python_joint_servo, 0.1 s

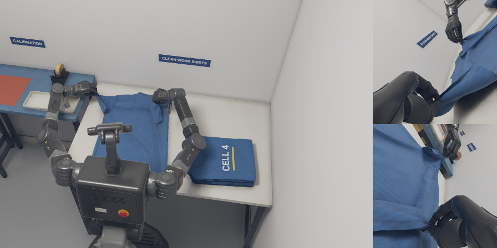R joints 83 19 -52 58 81 -63 -62, 716 -73 877, 42 5 -90, 14 98 12, 0, tips 16 49 120, 20 61 126, 4 50 122, -13 52 122, -27 53 109. L joints 75 39 -35 43 114 -68 -86, 711 321 887, 46 -37 -81, -31 79 -53, 0, tips 17 -47 121, 21 -59 126, 4 -54 124, -12 -51 122, -28 -53 109. Torso joints 178. Base. Camera -762 -369 2444, 65 6 -76, 13 -99 4
right.servo_j([1.453, 0.328, -0.909, 1.006, 1.420, -1.096, -1.089])
right.gripper.move(0.000)
right.move_thumb(0.016, 0.049, 0.120)
right.move_index(0.020, 0.061, 0.126)
right.move_middle(0.004, 0.050, 0.122)
right.move_ring(-0.013, 0.052, 0.122)
right.move_little(-0.027, 0.053, 0.109)
left.servo_j([1.315, 0.682, -0.616, 0.757, 1.983, -1.191, -1.501])
left.gripper.move(0.000)
left.move_thumb(0.017, -0.047, 0.121)
left.move_index(0.021, -0.059, 0.126)
left.move_middle(0.004, -0.054, 0.124)
left.move_ring(-0.012, -0.051, 0.122)
left.move_little(-0.028, -0.053, 0.109)
torso.move(0.178)
base.move(0.000, 0.000, 0.000)

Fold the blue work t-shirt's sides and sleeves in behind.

right.servo_j([1.453, 0.330, -0.916, 1.022, 1.404, -1.088, -1.067])
right.move_thumb(0.018, 0.065, 0.111)
right.move_index(0.020, 0.041, 0.118)
right.move_middle(0.004, 0.049, 0.121)
right.move_ring(-0.013, 0.053, 0.122)
left.move_thumb(0.018, -0.068, 0.110)
left.move_index(0.020, -0.040, 0.118)
left.move_middle(0.004, -0.049, 0.121)
